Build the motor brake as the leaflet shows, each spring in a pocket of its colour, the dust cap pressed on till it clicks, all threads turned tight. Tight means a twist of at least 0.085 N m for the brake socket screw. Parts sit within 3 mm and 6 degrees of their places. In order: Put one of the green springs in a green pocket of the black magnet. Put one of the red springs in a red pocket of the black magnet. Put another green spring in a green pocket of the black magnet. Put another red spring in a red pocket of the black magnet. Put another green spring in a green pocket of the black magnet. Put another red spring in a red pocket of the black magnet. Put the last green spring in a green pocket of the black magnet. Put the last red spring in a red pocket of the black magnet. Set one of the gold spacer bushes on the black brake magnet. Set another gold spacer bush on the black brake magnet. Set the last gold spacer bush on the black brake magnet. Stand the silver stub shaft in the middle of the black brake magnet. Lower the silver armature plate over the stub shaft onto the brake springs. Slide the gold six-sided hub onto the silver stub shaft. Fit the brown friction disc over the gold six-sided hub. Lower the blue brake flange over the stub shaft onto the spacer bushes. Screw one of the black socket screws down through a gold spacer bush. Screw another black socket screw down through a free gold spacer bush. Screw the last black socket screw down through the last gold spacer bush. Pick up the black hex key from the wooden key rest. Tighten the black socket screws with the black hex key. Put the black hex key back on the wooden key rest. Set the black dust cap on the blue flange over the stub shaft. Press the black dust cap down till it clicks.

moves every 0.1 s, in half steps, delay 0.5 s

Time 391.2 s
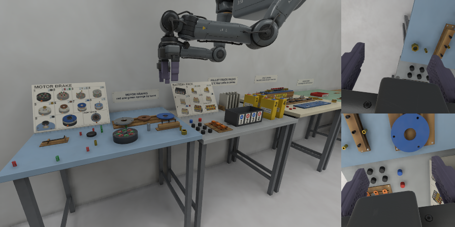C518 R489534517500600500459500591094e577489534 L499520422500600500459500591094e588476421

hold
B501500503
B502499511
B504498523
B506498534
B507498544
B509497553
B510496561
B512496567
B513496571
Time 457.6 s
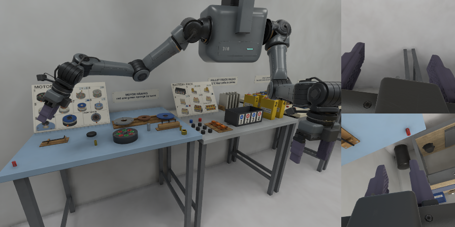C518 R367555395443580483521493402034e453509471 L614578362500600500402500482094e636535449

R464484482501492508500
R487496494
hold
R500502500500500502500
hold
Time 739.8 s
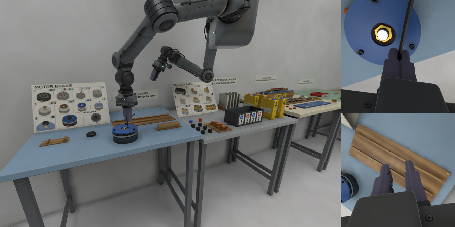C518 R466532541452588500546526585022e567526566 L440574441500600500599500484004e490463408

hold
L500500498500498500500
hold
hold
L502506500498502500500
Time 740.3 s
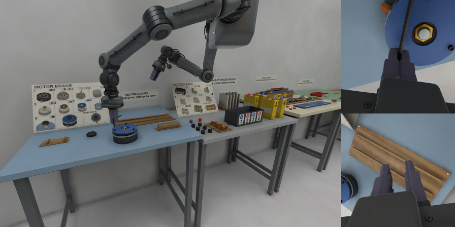C518 R466532541452588500546525585022e567526566 L428576439500600501599500489004e487467420

L500510500498504500500
L500512500
L500510498500502500500
L500510498500504500500
L500510500
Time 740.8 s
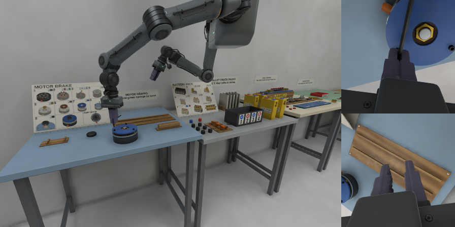C518 R466532541452588500546526585022e567526566 L428576439500600500599500490004e487467420

L500510502
L500510500
L500508500
hold
hold
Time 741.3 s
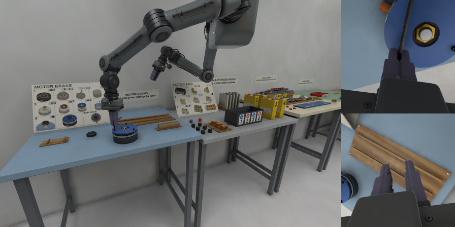C518 R466532541452588500546526585022e567526566 L428579439501600500599499486004e488469423

L502504500500514502500
L504504498500526502500
L504504498502530500500
L504504498500530498500
L502504498500530500500
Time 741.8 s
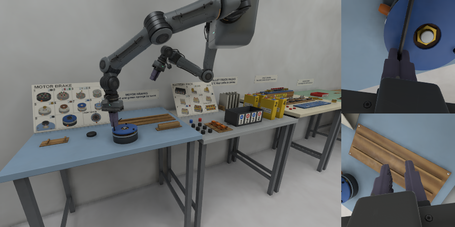C518 R466532541452588500546526585022e567526566 L428580439501600500599499486005e488470424

L502504498500532500500
L502504498500532500500e496488502
L502504498500532500500
L502504498500532502500
L502504498500532502500
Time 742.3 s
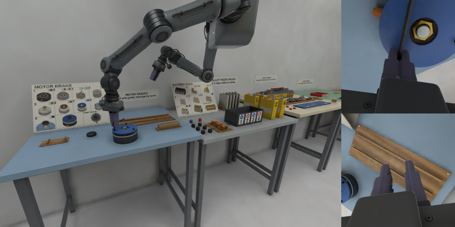C518 R466532541452588500546526585022e567526566 L428580439500600500593499463005e487468422

L502504498500532500500e502504498
L502504498498530500500
L502504498500518502500
L500504500500508502500
L500504500
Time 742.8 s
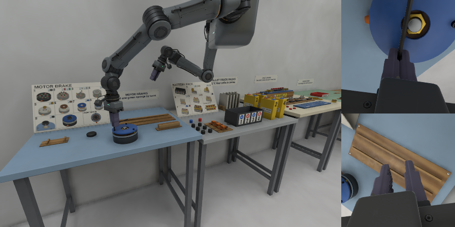C518 R466532541452588500546526585022e567526566 L429580438500600500579500438005e487465421

hold
L500504500500502500500
L500504500500496500500
L500502500500488500500
L500502500500486500500
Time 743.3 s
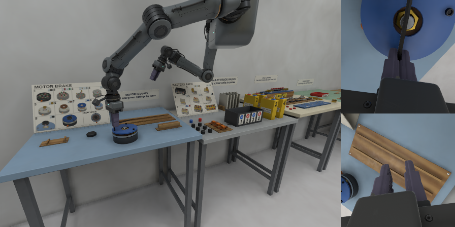C518 R466532541452588500546526585022e567526566 L429580438500600500568500427005e487465421

L500500500500488500500
L500494500500492500500
L500490500
L500492500
hold
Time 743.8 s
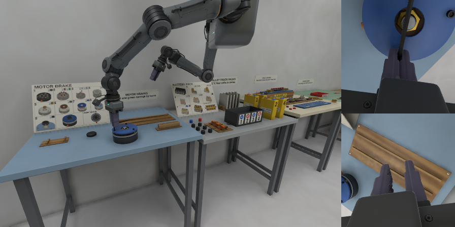C518 R466532541452588500546526585022e567526566 L429580438500600500573500431005e487466421

hold
L502474504500498500500
L506450515504492498500
L519448545515474490500
L537460579527458479500
